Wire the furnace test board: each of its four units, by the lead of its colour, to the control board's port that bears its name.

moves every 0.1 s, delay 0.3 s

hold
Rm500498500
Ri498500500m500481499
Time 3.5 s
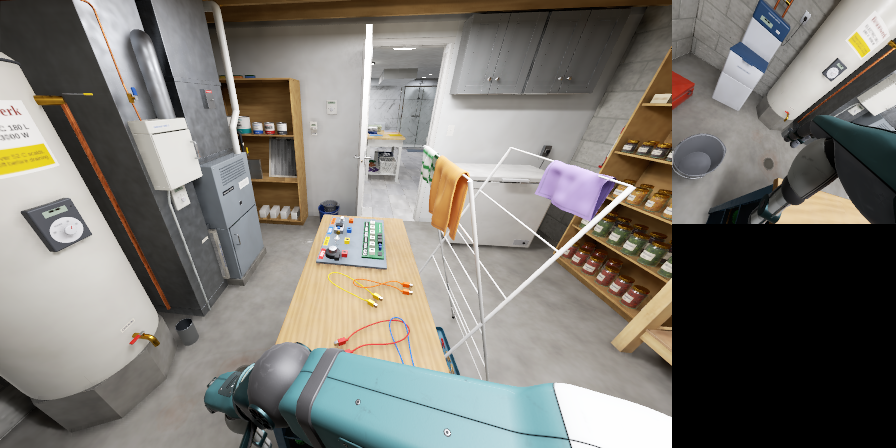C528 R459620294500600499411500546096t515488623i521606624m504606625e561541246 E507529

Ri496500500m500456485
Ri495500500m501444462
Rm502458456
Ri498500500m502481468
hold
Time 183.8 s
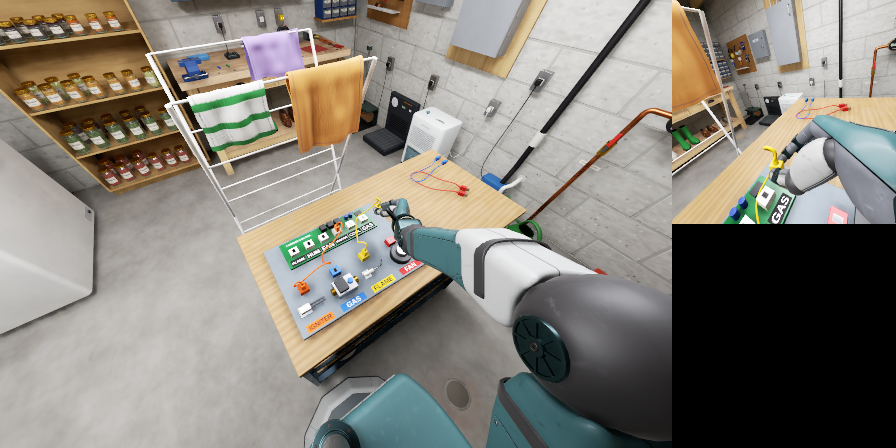C552 R535637373443560556572502570001t516536623i516559625m506545563e547546259 E558552

B433500500
B436500500
B442500499
B449500500
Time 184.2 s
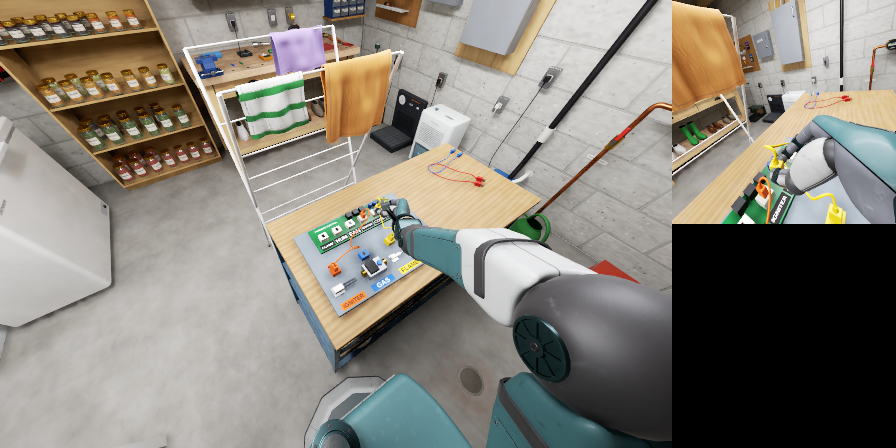C552 R535637373443560556572502570001t516536623i516559625m506545563e547546259 E558552

B457500500
B467500500
B477500500
B488500500
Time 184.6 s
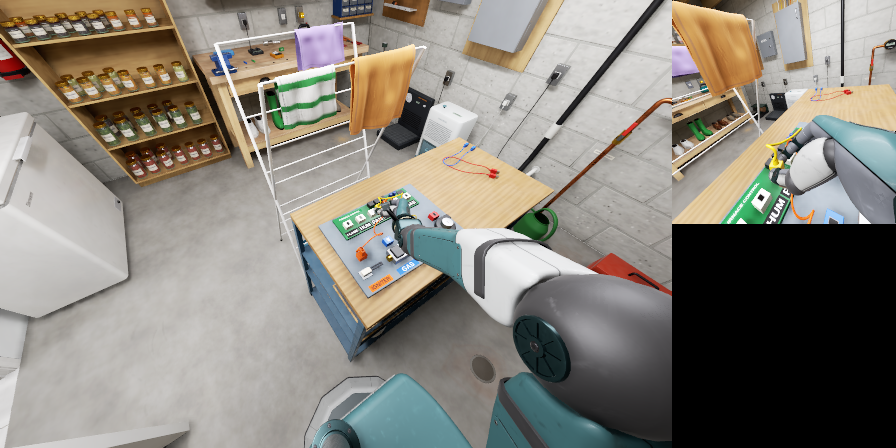C552 R535637373443560556572502570001t516536623i516559625m506545563e546546258 E558552

hold
hold
hold
hold
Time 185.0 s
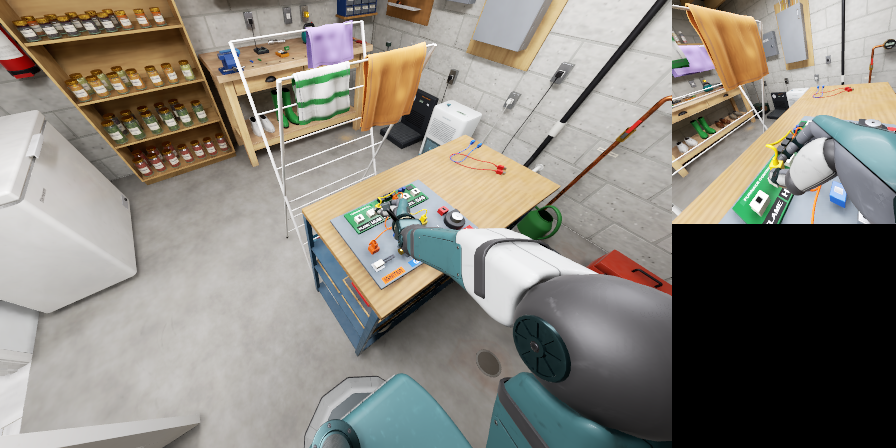C552 R535637373443560556572502570001t516536623i516559625m506545563e547546259 E558552

hold
hold
R514500512500502500500t500512496i502487495
R529500524500505500500
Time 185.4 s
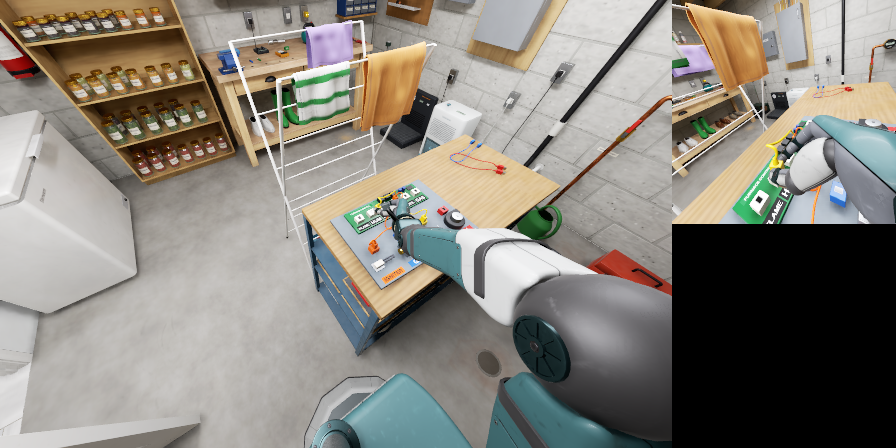C552 R535637373443560556572502570001t516536623i516559625m506545563e547546259 E558552

R540501534500507500500
R545500538500507500500
R548499539500508500500
R550500540500507500500
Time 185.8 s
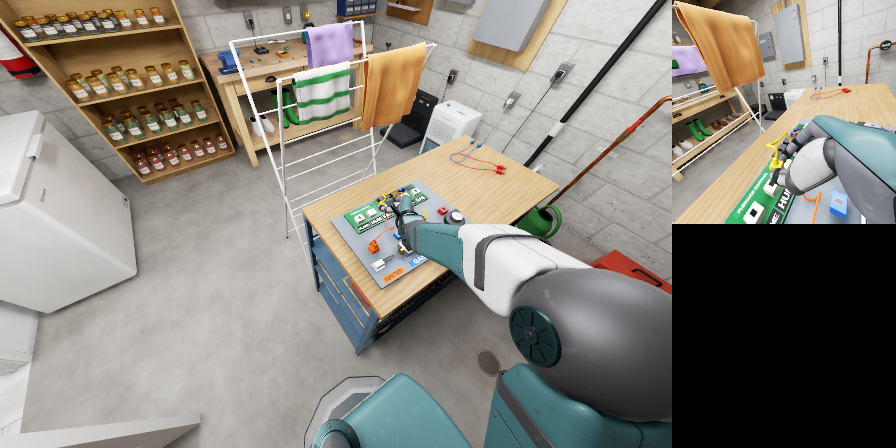C552 R540637378445560558574502567001t515536623i516558624m506545563e549548262 E558552

R550500540501507500500
R550500540501507500500
R550499540501507500500
R550500539501506500500
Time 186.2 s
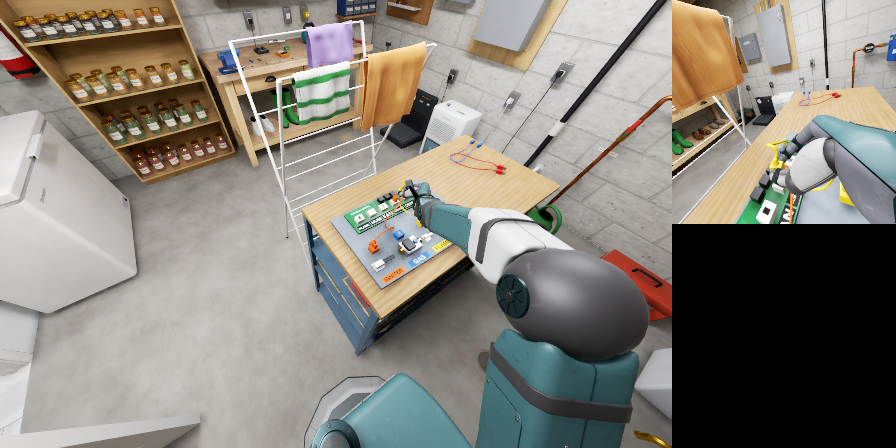C552 R559637395451560563580503559001t515536623i516558624m506545563e555556271 E558552

R548500538501506500500
R545500535500505500500
R536499528500504500500
R526499519
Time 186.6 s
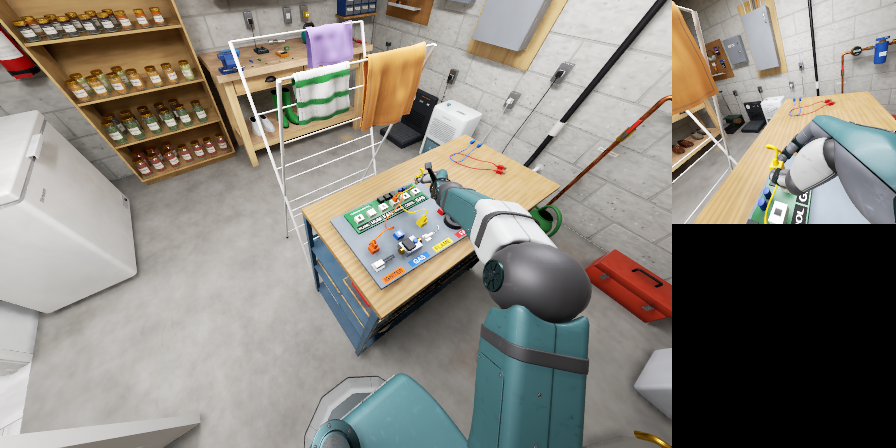C552 R579637412457560568585502552001t515536623i516558624m506545563e562570281 E558552

R515499510t502512496
R507500503501501500500
hold
hold
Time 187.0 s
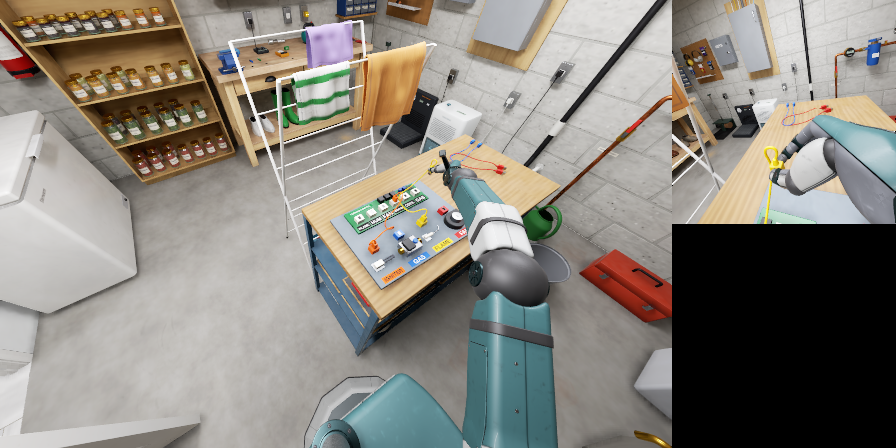C552 R593637425461560570588503547001t515536623i516558624m506545563e568587289 E558552

hold
B494500500
B485500500
B473500500
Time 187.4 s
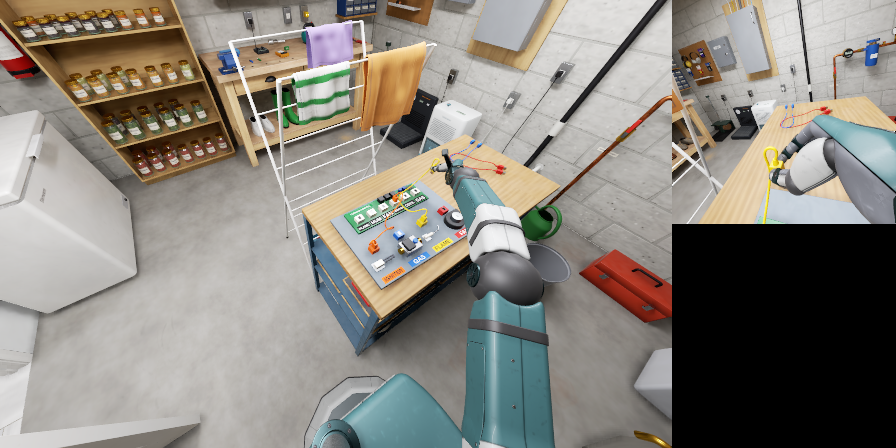C552 R595637426461560570588503547001t515536623i516558624m506545563e569589290 E558552

B463500501
B453500501
B445500501
B439500501
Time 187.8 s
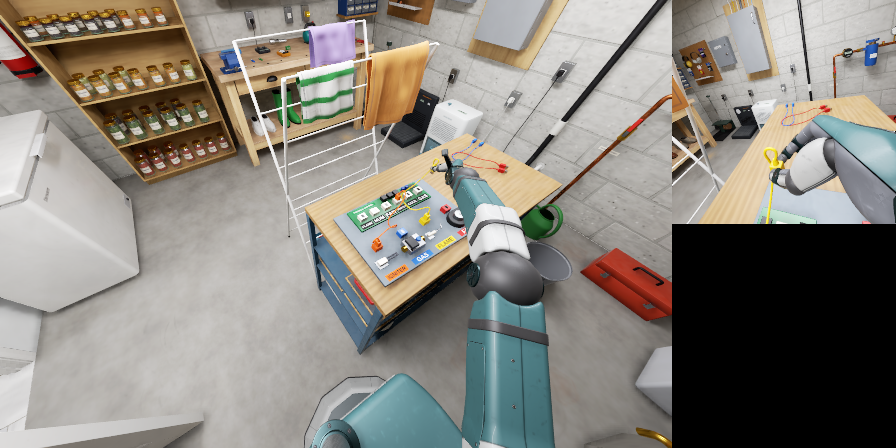C552 R595637425461560570588503547001t515536623i516558624m506545563e566589288 E558552

B434500501
B431500501
B431500501
B433500501
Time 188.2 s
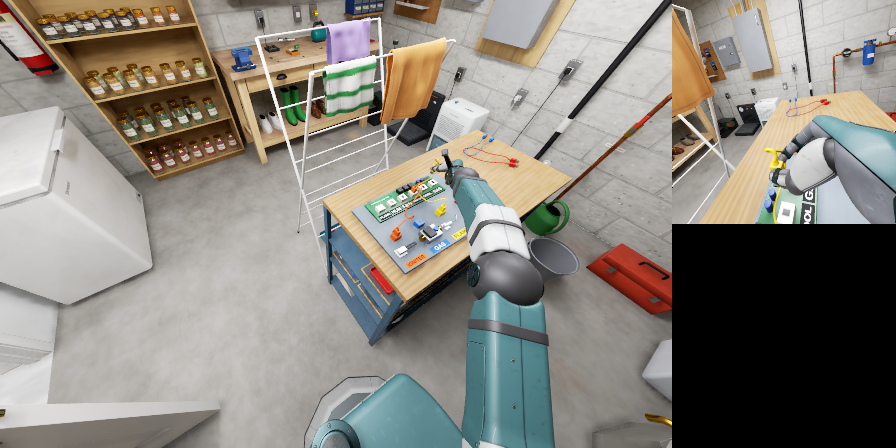C552 R595637426461559570588503547001t515536623i516558624m506545563e569589290 E558552

B436500501
B440500501
B447500501
B455500501
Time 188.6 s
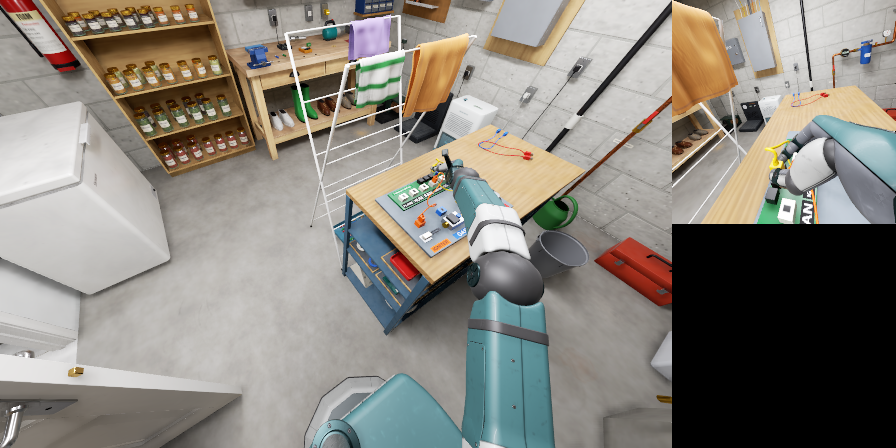C552 R595637425461559570588502547001t515536623i516558624m506545563e566589288 E558552

B465500501
B475500500
B487500500
hold
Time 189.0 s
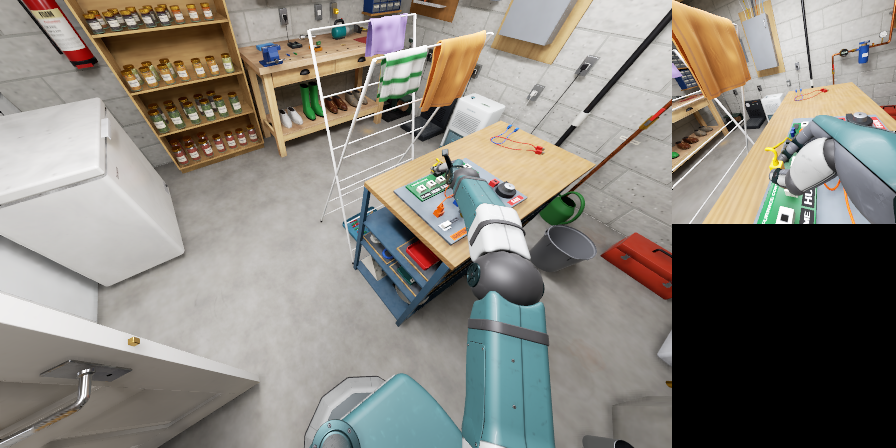C552 R595636426461559570588502547001t515536623i516558624m506545563e569589290 E558552

hold
hold
hold
R503514504501499497500
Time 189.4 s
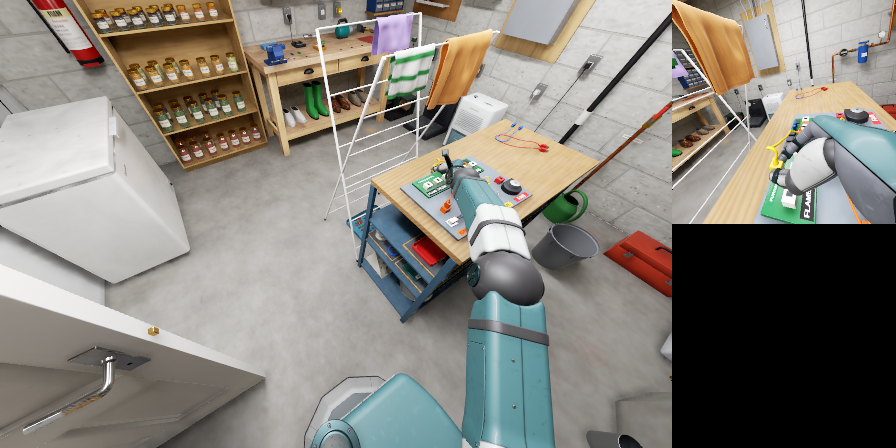C552 R595637425461559570588502547001t515536623i516558624m506545563e569589290 E558552

R506528508502498495500t503512496
R506535507502499496500
R503529504502499498500
R501518501
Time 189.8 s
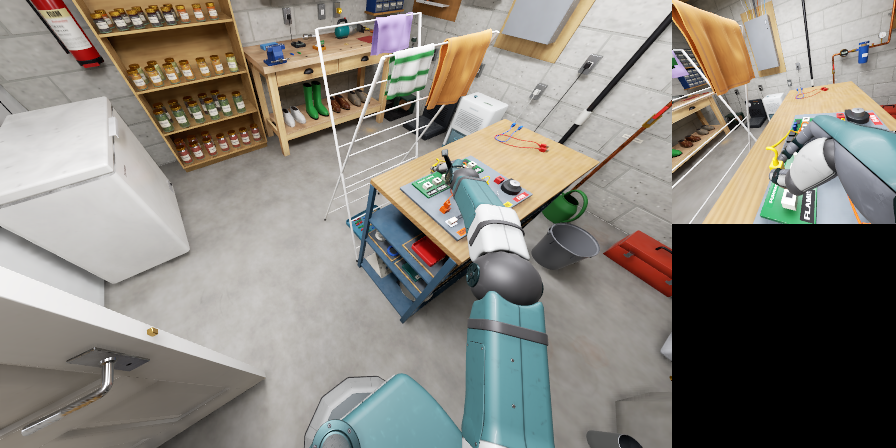C552 R595638426462560570588501547001t515536623i516558624m506545563e569591290 E558552

hold
hold
R500499499500500500500
R501500499
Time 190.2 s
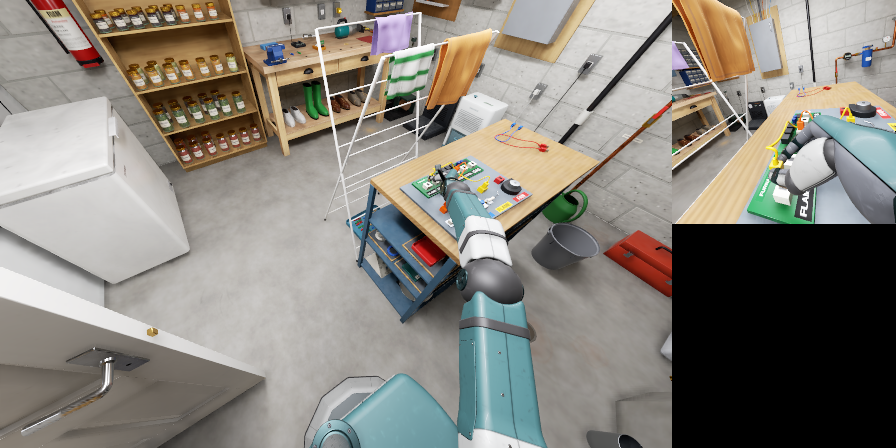C552 R597650428463560571587496548001t516536624i516558624m506545563e570601293 E558552

R501503499501499497500
R501506499502498495500
R500507500
R500506500
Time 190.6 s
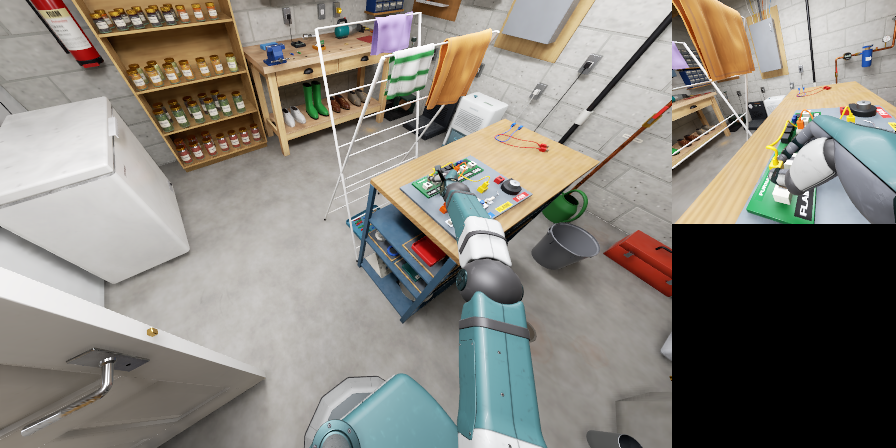C552 R597651428463560571587496548001t516536624i516558624m506545563e570601292 E558552

R500505500
R500504500
R500504500
R500504500t500512496
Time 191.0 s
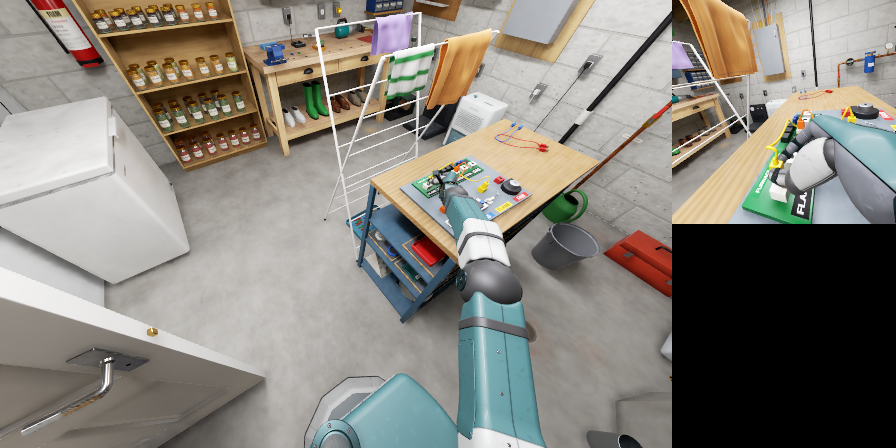C552 R597653428464560572586492550001t516536624i516558624m506545563e570602293 E558552

R500504500
hold
R500503500500500500500
hold
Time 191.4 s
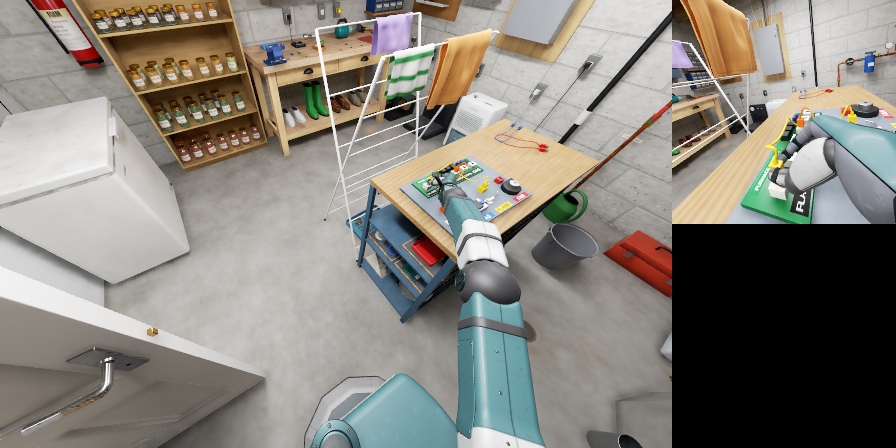C552 R597655428465560572586491550001t517535624i516558624m506545563e570603293 E558552

hold
Rt500516495i503484493
Rt502527488i506473486m500500501
R500504500t503533484i507469482
R500505500t503534483i507468482
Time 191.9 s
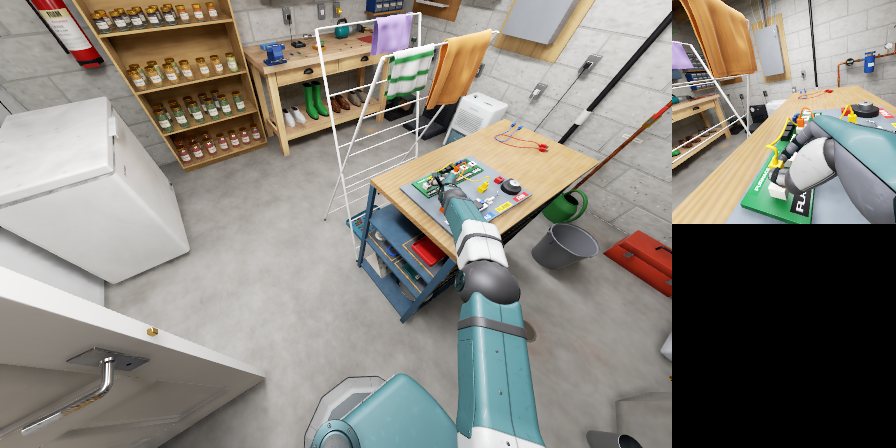C552 R597655428465560572586491550001t517535624i516558624m506545563e570603293 E558552

R499508500
R499510499m500500499
R499513499
R499515499
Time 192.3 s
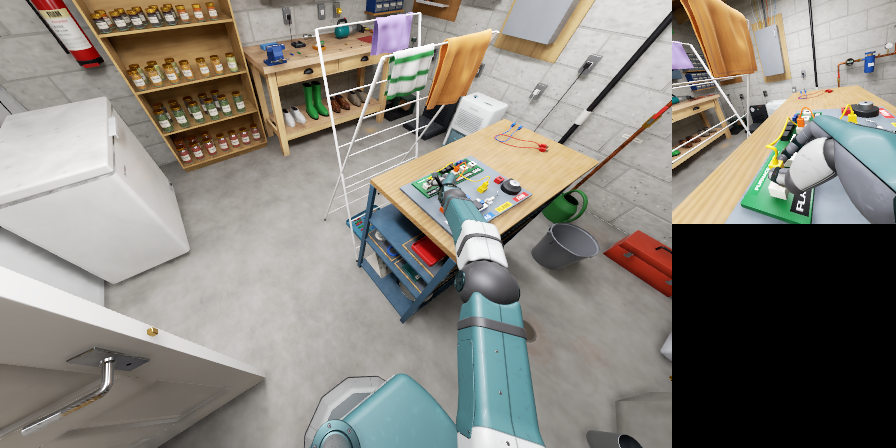C552 R597655428465559572586491550000t517536624i516557624m506545563e570603293 E558552

R498517500
R497519500
R497519500t502533483i506469483
R498517500
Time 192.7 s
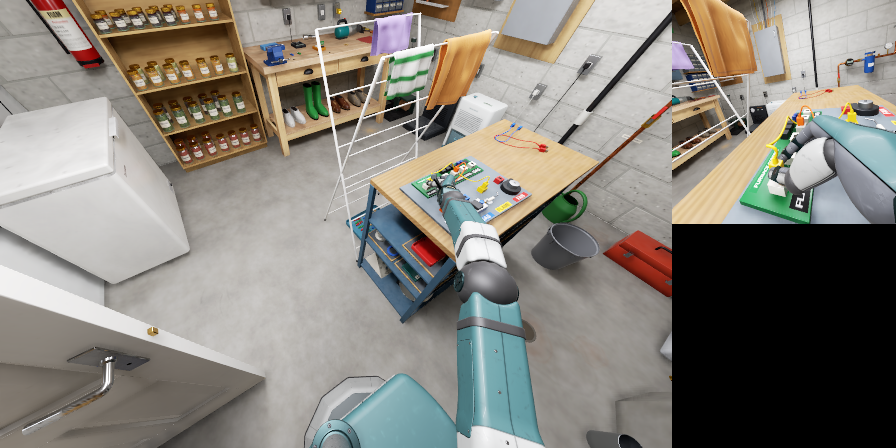C552 R597656429465559573586490550000t518537623i516557624m506545562e570604294 E558552

R499511501
R500502500
R500499501
R500498501
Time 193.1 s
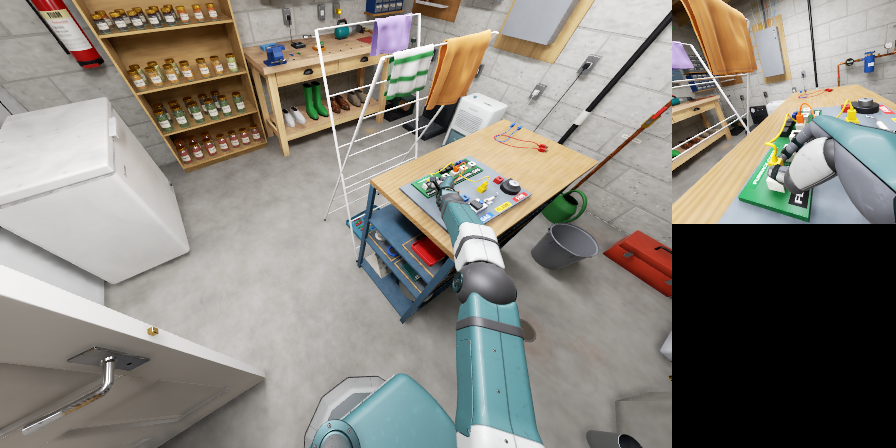C552 R597658428465559573586490550000t519538623i517558624m506545562e570605294 E558552

R500498500
R500498500
hold
hold
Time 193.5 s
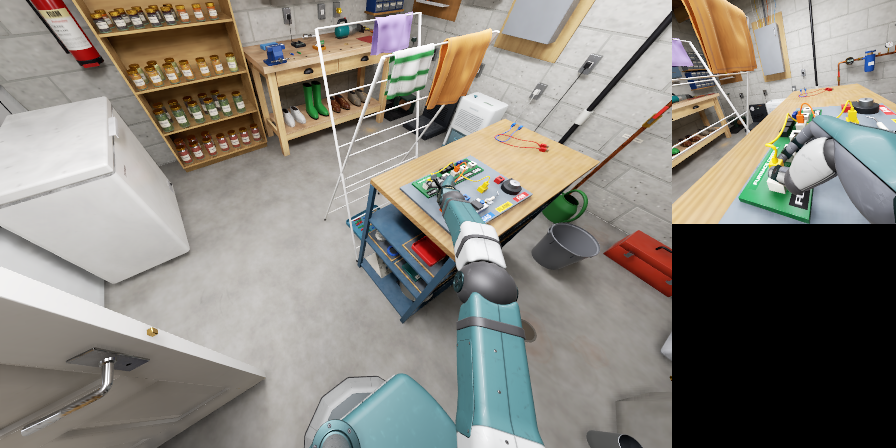C552 R597657428465560572586491550000t518537623i516558624m506545562e570604293 E558552

Rt501518493i503483493
Rt501500500i500499500
Rt500498500i500502500
Rt500496500i500504500
Rt500491500i500508500m500500502
Rt498490500i499509500m500497504
Rt498493501i499505501m500499507
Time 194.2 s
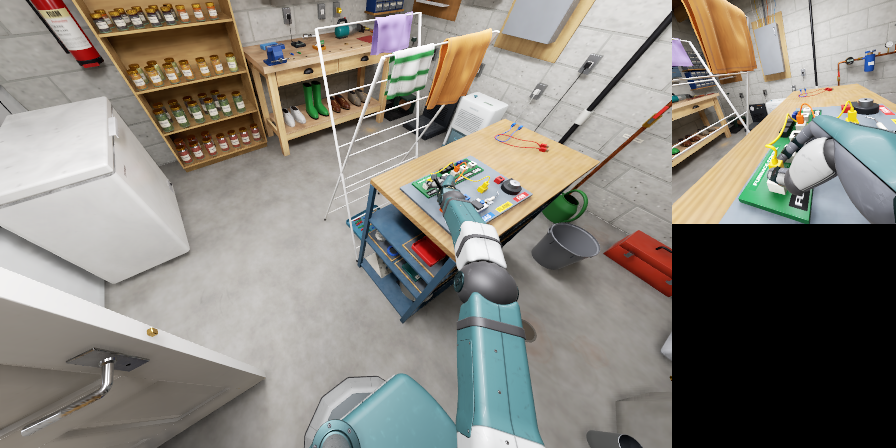C552 R597657428465560572586491550003t518534624i516560625m506545562e570604293 E558552

Rm500500506
R501496497m500500506
R503487492m500500502
R506475488500501500500m500500502
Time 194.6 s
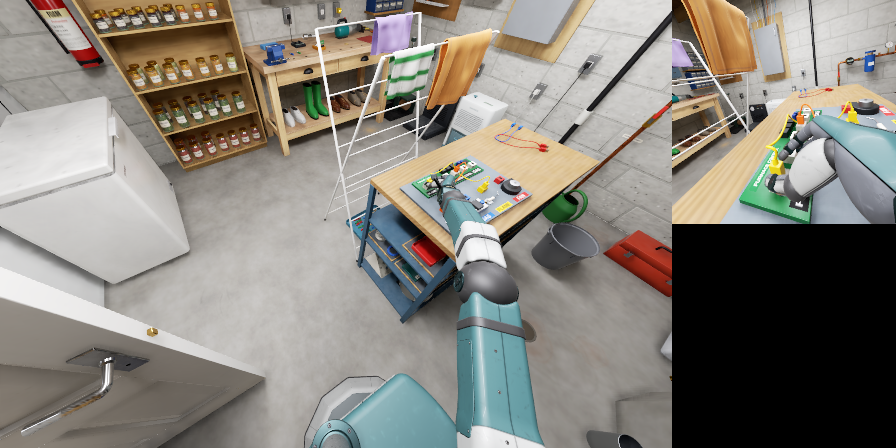C552 R597657428465560572586491550015t516526624i515568625m506543566e570604293 E558552

R507464487m500500502
R506461489499501500500
R504464492m500500502
R502475495m500501502
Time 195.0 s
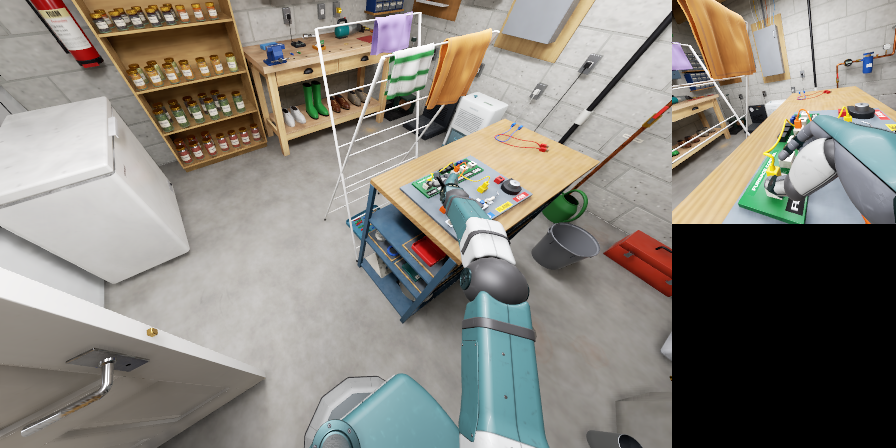C552 R598652425465560572587491549016t516525625i515568626m506543571e570596291 E558552

R500488498500500500500
hold
hold
R500500500
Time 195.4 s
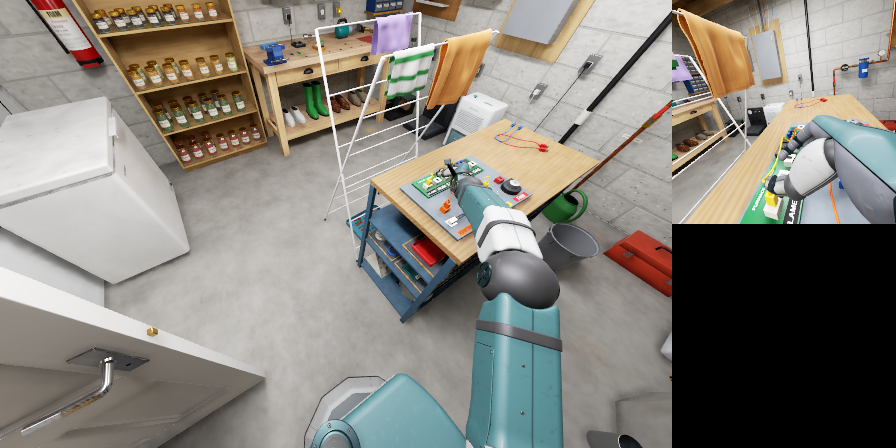C552 R600637422466560572587491548016t516525625i515568626m506543574e570584287 E558552

R493499495498498498500t500502500i500499500
R480499486493494495500
R467497478489491492500
R458497472486488490500t499501500
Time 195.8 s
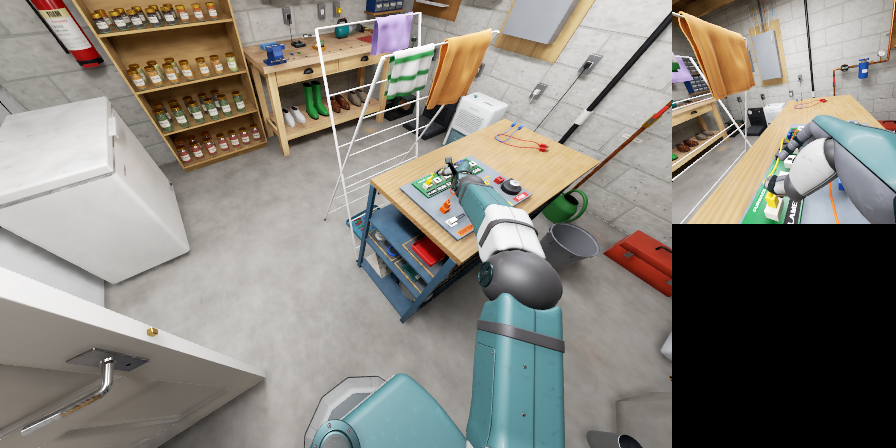C552 R600637422466561572587491548016t516525625i515568626m506544574e570584287 E558552

R453498470484485489500
R451498469483484488500
R450498469484482488500
R450498469484482489500
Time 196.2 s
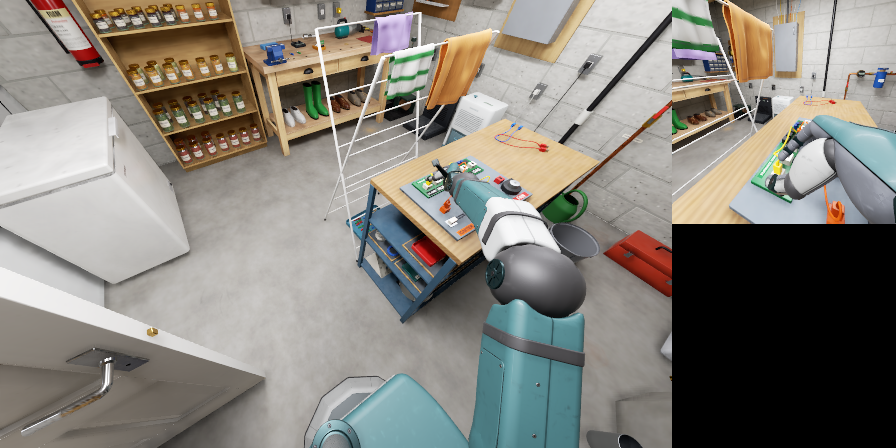C552 R583637410465577553576490564014t515527625i515567626m506544574e564569281 E558552

R451499470485481489500
R452499471485481490500
R458499475487483492500
R467499481491486494500
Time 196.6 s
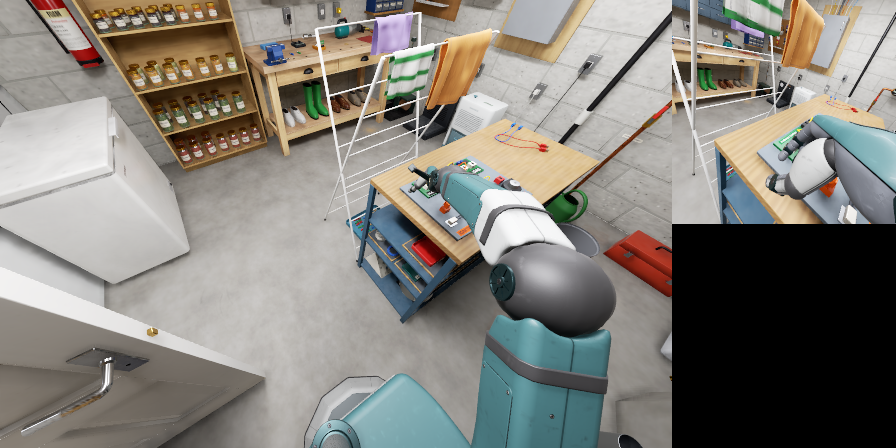C552 R564636395470592526555495583014t515527625i515567626m506544574e556560274 E558552

R479499488494491496500
R490500495
hold
hold
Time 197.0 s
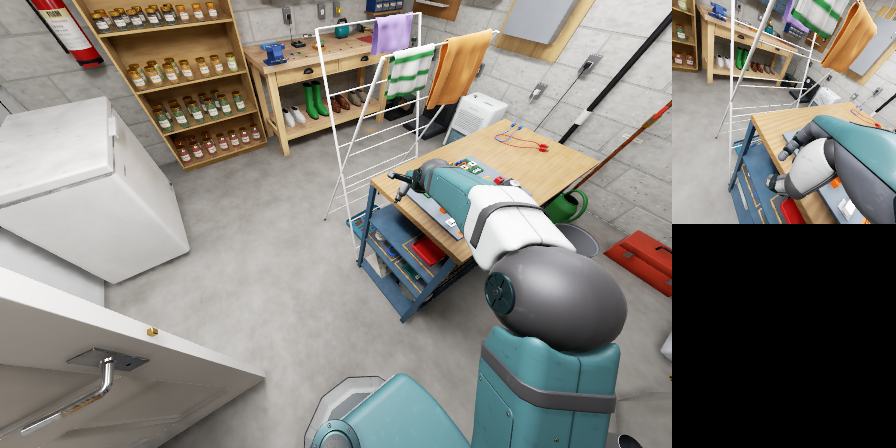C552 R551636386476597507538502593014t515527625i515567626m506544574e552556271 E558552

R499500500
hold
hold
R499500500
hold
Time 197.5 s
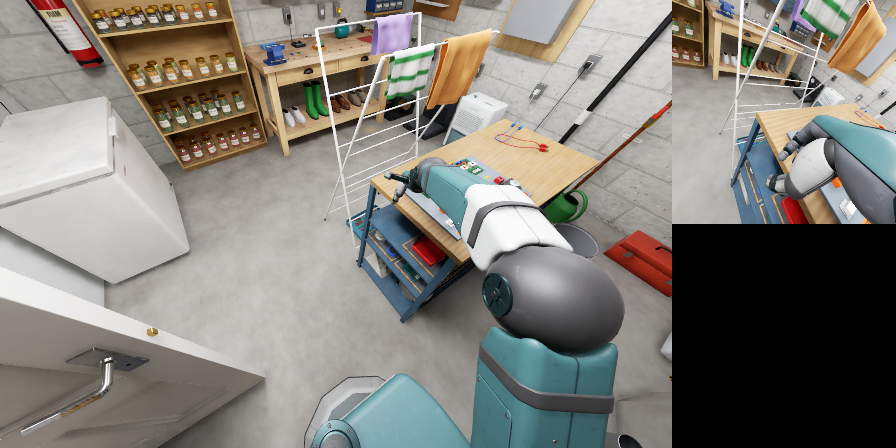C552 R550636386476597506537503593014t515527625i515567626m506544574e551556271 E558552

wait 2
B501500500
B505500500
B511500500
B517500500
B522500500
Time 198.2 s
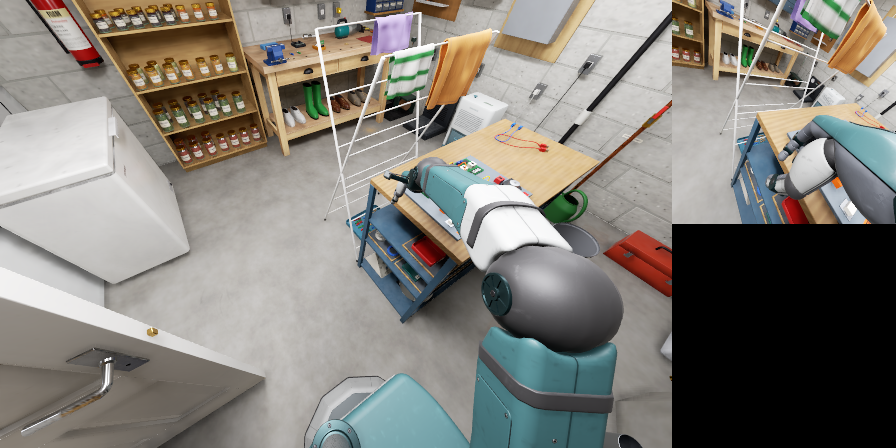C552 R550636386476597506537503593014t515527625i515567626m506544574e551556271 E558552

B528500500
B533500500
B538500500
B543500500
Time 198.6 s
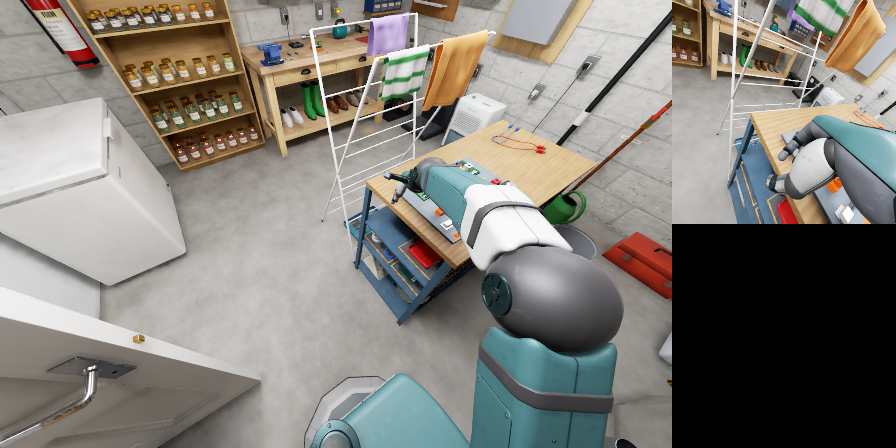C552 R550636386476597506537503593014t515527625i515567626m506544574e550556271 E558552

B548500500
B553500500
B557500500
B560500500
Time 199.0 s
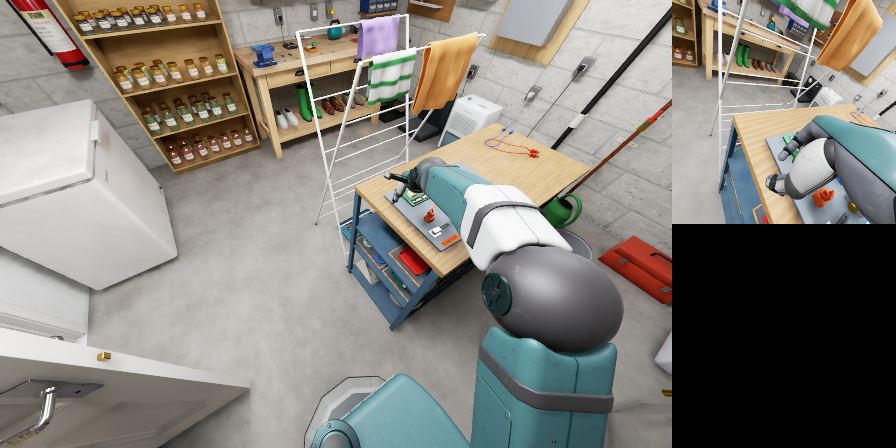C552 R550636386476597506537503593014t515527625i515567626m506544574e549556270 E558552

B563500500
B566500500
B570500500
B572500500
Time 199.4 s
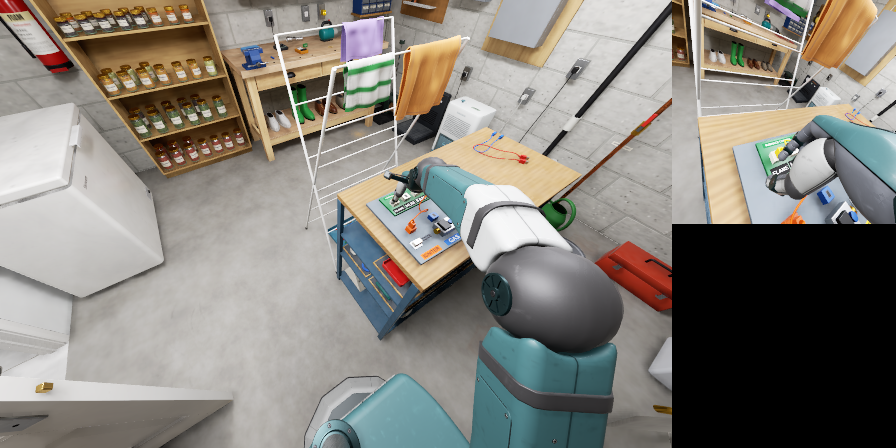C552 R550636386476597506537503593014t515527625i515567626m506544574e548556270 E558552

B574500500
B575500499
B576500499
B576500500
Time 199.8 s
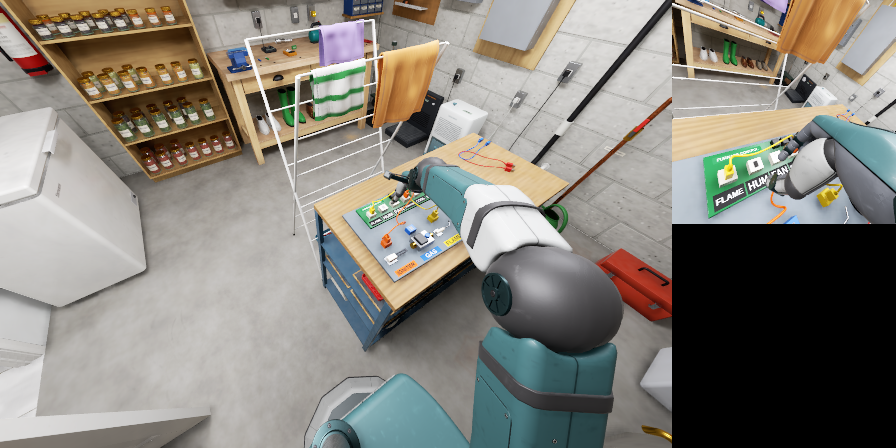C552 R550637386476597506537503593014t515527625i515567626m506544574e548556269 E558552

B577500500
B576500500
B575500500
B574500500
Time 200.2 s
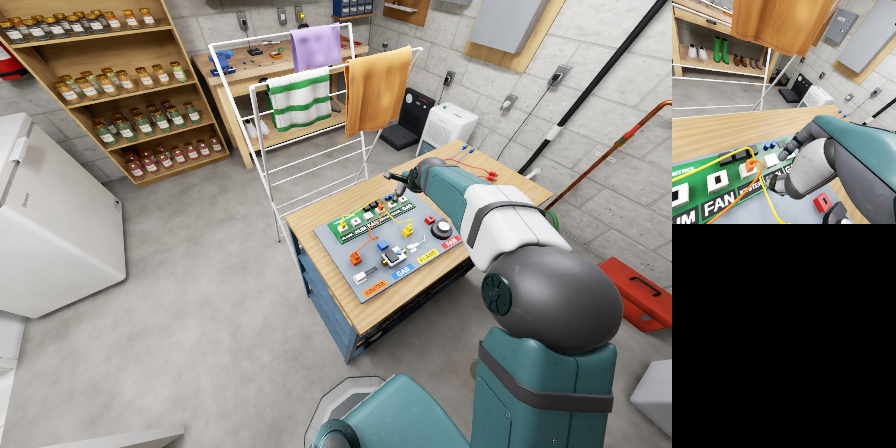C552 R549637386476597506537503593014t515527625i515567626m506544574e548556269 E558552

B573500500
B571500500
B569500500
B565500500
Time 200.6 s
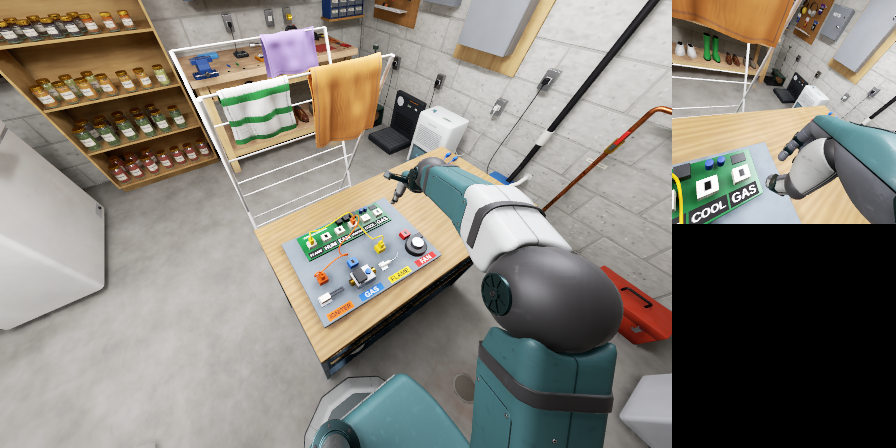C552 R549637386476597506537503593014t515527625i515567626m506544574e551556271 E558552

B562500500
B559500500
B555500500
B550500500
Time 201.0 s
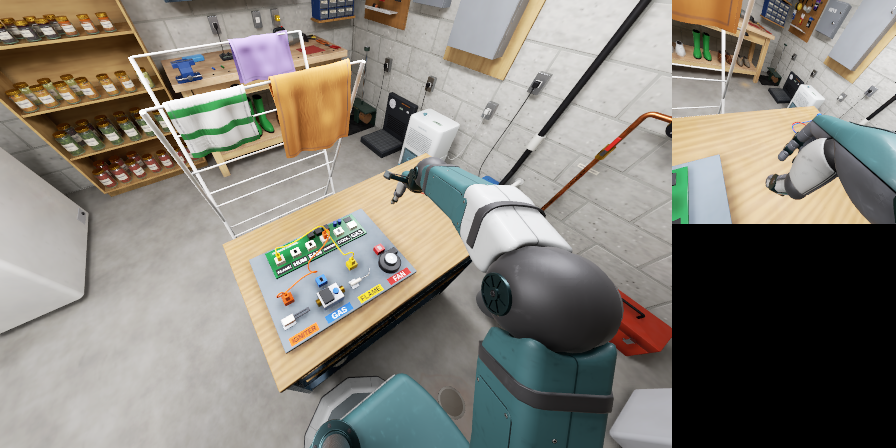C552 R549637386476597506537503593014t515527625i515567626m506544574e551556271 E558552

B545500500
B541500500
B536500500
B531500500
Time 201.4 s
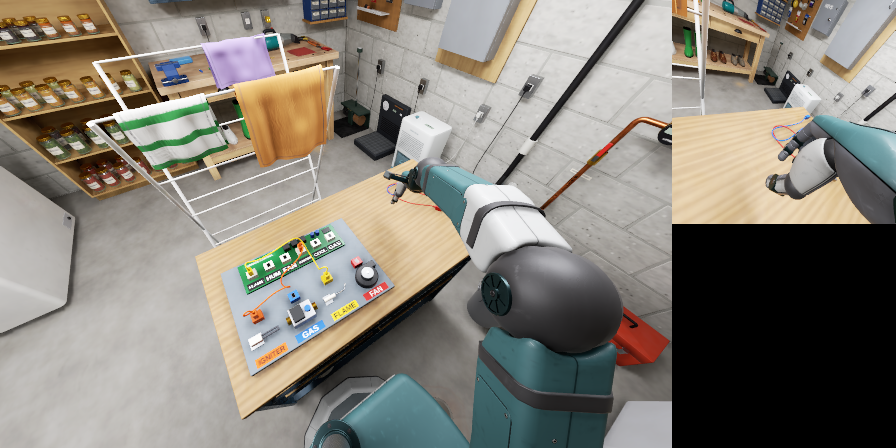C552 R549637386476597506537503593014t515527625i515567626m506544574e551556271 E558552

B525500500
B520500500
B514500500
B509500500
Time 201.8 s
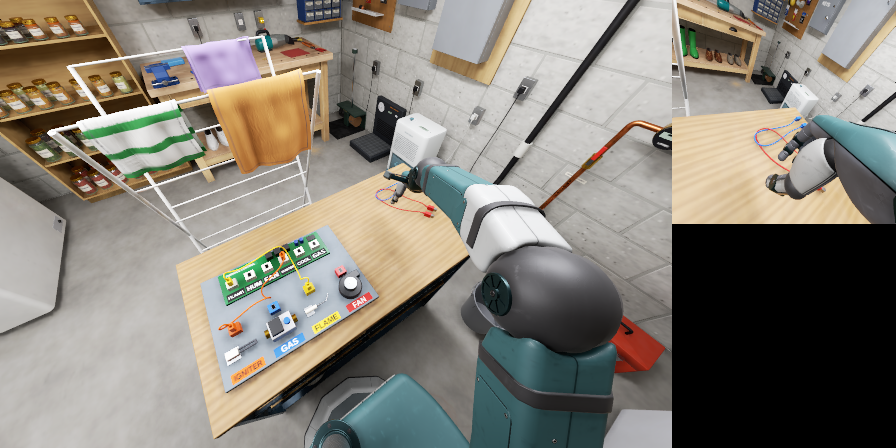C552 R549637386476597506537503593014t515527625i515567626m506544574e550556271 E558552

hold
hold
hold
hold
